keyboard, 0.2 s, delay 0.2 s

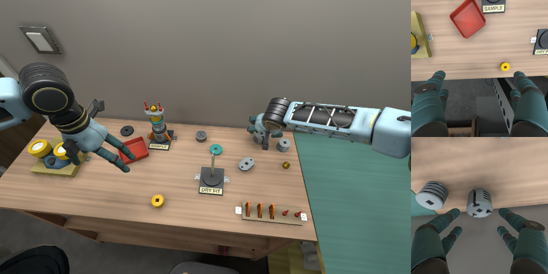R 221 560 470, 12 87 48, -97 0 24, 65, tips 19 -41 131, 19 41 131, -19 41 131, -19 -41 131. L -261 423 256, 0 100 0, 99 0 -15, 112, tips 19 66 131, 19 -66 131, -19 -66 131, -19 66 131. Base. Camera 1482, 0 79 61, 100 0 0

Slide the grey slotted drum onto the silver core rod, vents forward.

R> f11 w1 x1
